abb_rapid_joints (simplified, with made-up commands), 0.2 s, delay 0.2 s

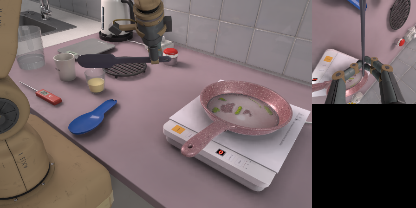R joints 9 11 105 9 50 -77, 427 1 206, 42 19 -89, 65 62 44, 0, tips 0 -8 120, 10 5 122, -10 4 122. Torso joints 513. Camera -20 -359 451, 65 52 -55, 64 -77 3
MoveAbsJ [9.0,11.0,104.8,8.8,49.9,-76.9], v10, fine, tool0;
g_MoveTo 0.0;
Set_thumb [0.0,-8.4,120.1];
Set_index [9.7,5.1,121.6];
Set_middle [-9.7,3.8,122.1];
Set_torso [513.4];

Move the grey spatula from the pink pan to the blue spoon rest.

MoveAbsJ [5.4,20.8,100.4,19.8,54.0,-98.0], v300, fine, tool0;
Set_thumb [0.0,12.8,107.9];
Set_index [9.7,-16.6,107.7];
Set_middle [-9.7,-16.7,109.5];
